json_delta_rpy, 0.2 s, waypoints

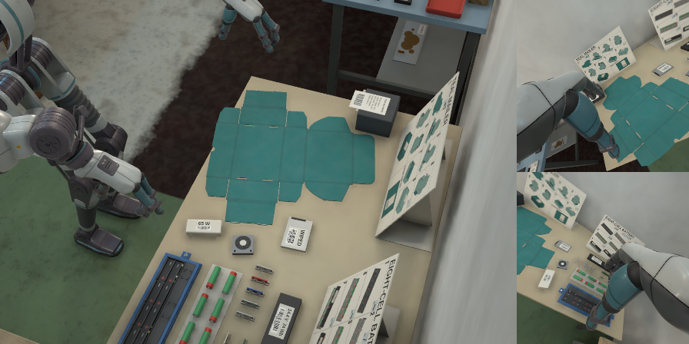R 617 -525 1168, 0 0 -100, 100 0 0, 104, tips 21 -14 152, 26 129 153, 6 92 145. L 672 83 1166, 0 0 -100, -100 0 0, 119, tips 22 14 152, 30 -130 154, 6 -130 154. Base. Camera 1212 -1196 2352, -23 57 -79, 94 34 -3

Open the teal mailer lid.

{"right": {"position": {"x": 0.0, "y": 0.2, "z": 0.3}, "grip": 0.72, "thumb": {"thumb_x": -0.1, "thumb_y": 0.1, "thumb_z": 0.0}, "index": {"index_x": -4.4, "index_y": 0.3, "index_z": -0.8}, "middle": {"middle_x": 2.0, "middle_y": -37.0, "middle_z": -47.0}}, "left": {"position": {"x": 0.0, "y": 0.2, "z": 0.2}}, "base": {"forward": 0.0, "left": 0.2, "turn_left": 0.0}}
